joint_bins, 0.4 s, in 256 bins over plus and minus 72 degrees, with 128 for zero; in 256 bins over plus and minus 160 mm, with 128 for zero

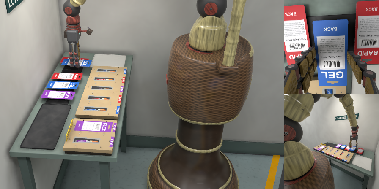R joints 12 40 26 78 0 37 -10, 666 -138 74, 0 0 -100, -5 -100 0, 65. Torso joints 237. Camera 339 1397 871, -1 -84 -54, -100 -1 3

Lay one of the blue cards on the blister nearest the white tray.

129 110 138 151 128 114 126 123 128
